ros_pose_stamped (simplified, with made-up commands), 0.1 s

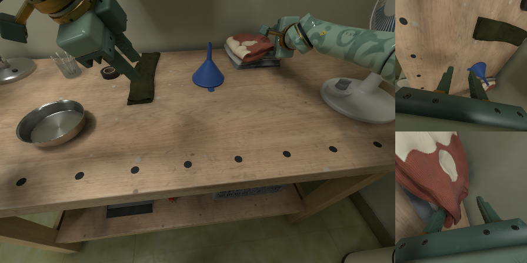R 859 -272 966, 90 1 -44, 44 2 90, 66. L 512 124 1065, 38 -26 -89, 92 10 37, 34. Base. Head 0 50. Camera 202 0 1237, 64 0 -77, 0 -100 0
right_pose: {position: {x: 0.8594, y: -0.2724, z: 0.9656}, orientation: {x: 0.592, y: 0.609, z: 0.374, w: 0.373}}
right_gripper: {position: 0.0657}
left_pose: {position: {x: 0.5118, y: 0.1242, z: 1.0648}, orientation: {x: 0.669, y: 0.704, z: 0.037, w: 0.236}}
left_gripper: {position: 0.0335}
base: {forward: 0.0000, left: 0.0000, turn_left: 0.000}
head: {pan: 0.001, tilt: 0.873}

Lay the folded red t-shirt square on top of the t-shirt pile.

right_pose: {position: {x: 0.8601, y: -0.2840, z: 0.9657}, orientation: {x: 0.601, y: 0.598, z: 0.368, w: 0.380}}
left_pose: {position: {x: 0.5121, y: 0.1242, z: 1.0646}, orientation: {x: 0.669, y: 0.704, z: 0.037, w: 0.236}}
base: {forward: 0.0001, left: 0.0002, turn_left: 0.000}
